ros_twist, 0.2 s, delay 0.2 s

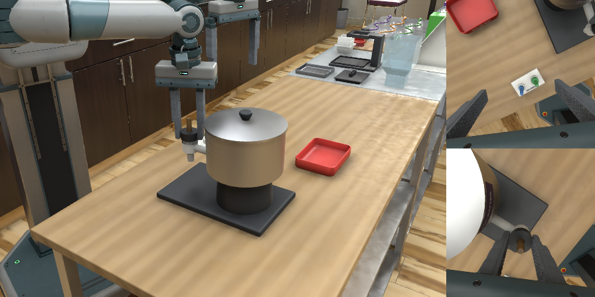R 607 144 145, 0 0 -100, -74 -68 0, 41. L 507 362 245, 0 0 -100, 0 -100 0, 128. Base. Camera 1357 -353 568, -69 55 -46, 63 78 -1

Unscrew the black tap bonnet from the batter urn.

right_twist: {linear: {x: -0.001, y: -0.001, z: 0.006}, angular: {x: 0.00, y: 0.00, z: 2.11}}
right_gripper: {position: 0.031}
left_twist: {linear: {x: 0.000, y: 0.000, z: 0.000}, angular: {x: 0.00, y: 0.00, z: 0.00}}
left_gripper: {position: 0.128}
cmd_vel: {linear: {x: 0.000, y: 0.000}, angular: {z: 0.00}}
